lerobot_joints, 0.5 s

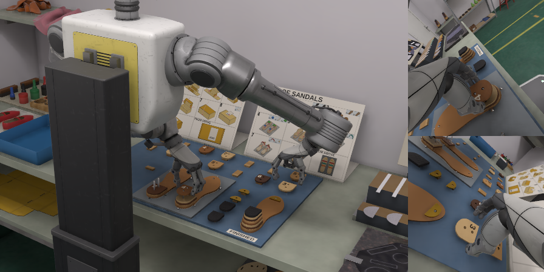R joints 34 53 -52 86 97 -58 -71, 563 -295 50, 0 0 -100, 0 100 0, 73, tips 11 6 134, 26 95 136, 7 96 136, -11 43 71. L joints 14 26 -75 126 24 -66 -6, 268 -57 73, -1 -1 -100, 0 100 -1, 46, tips 13 -19 134, 26 -81 136, 7 -81 135, -11 -47 60. Torso joints 912. Base. Camera -1089 -947 989, 78 48 -41, 53 -85 3
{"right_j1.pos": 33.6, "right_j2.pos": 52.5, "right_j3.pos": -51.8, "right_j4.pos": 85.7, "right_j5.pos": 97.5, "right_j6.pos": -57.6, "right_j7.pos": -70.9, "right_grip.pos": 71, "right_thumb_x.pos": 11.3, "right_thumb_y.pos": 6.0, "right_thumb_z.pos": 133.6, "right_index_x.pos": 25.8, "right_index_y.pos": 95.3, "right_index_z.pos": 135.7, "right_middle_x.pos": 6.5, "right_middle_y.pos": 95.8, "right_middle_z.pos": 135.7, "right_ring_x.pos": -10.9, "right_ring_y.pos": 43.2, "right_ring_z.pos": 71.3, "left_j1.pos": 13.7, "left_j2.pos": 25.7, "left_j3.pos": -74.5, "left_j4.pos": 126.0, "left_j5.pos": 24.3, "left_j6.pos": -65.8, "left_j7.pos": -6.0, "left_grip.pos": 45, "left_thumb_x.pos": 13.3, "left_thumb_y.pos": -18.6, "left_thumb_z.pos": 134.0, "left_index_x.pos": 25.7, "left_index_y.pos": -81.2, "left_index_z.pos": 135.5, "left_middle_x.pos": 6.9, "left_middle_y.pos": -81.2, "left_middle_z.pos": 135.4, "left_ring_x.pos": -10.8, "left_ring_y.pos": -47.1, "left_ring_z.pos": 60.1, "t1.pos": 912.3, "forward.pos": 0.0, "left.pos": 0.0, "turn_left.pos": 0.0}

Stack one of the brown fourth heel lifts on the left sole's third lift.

{"right_j1.pos": 33.6, "right_j2.pos": 52.5, "right_j3.pos": -51.8, "right_j4.pos": 85.7, "right_j5.pos": 97.5, "right_j6.pos": -57.6, "right_j7.pos": -70.9, "right_grip.pos": 71, "right_thumb_x.pos": 11.7, "right_thumb_y.pos": 5.3, "right_thumb_z.pos": 133.5, "right_index_x.pos": 25.8, "right_index_y.pos": 95.5, "right_index_z.pos": 135.7, "right_middle_x.pos": 6.5, "right_middle_y.pos": 96.0, "right_middle_z.pos": 135.7, "right_ring_x.pos": -10.9, "right_ring_y.pos": 43.2, "right_ring_z.pos": 71.4, "left_j1.pos": 13.0, "left_j2.pos": 25.7, "left_j3.pos": -75.0, "left_j4.pos": 123.0, "left_j5.pos": 23.9, "left_j6.pos": -62.9, "left_j7.pos": -7.4, "left_grip.pos": 31, "left_thumb_x.pos": 11.3, "left_thumb_y.pos": -41.6, "left_thumb_z.pos": 129.0, "left_index_x.pos": 24.6, "left_index_y.pos": -69.8, "left_index_z.pos": 133.6, "left_middle_x.pos": 6.1, "left_middle_y.pos": -69.7, "left_middle_z.pos": 132.4, "left_ring_x.pos": -10.8, "left_ring_y.pos": -47.2, "left_ring_z.pos": 60.1, "t1.pos": 912.3, "forward.pos": -0.1, "left.pos": 0.1, "turn_left.pos": 0.0}
